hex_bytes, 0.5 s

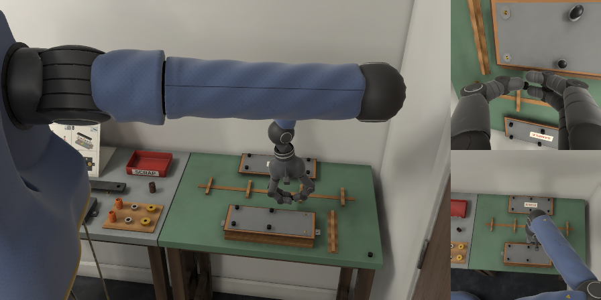R 185 1025 1176, 17 98 0, -97 17 16, 3, tips 0 -15 159, 15 9 159, -15 13 161. Base. Camera 1909, -2 57 82, 100 3 0

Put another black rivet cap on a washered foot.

97768C83A809829917FFF800800800800800800800800800800800800
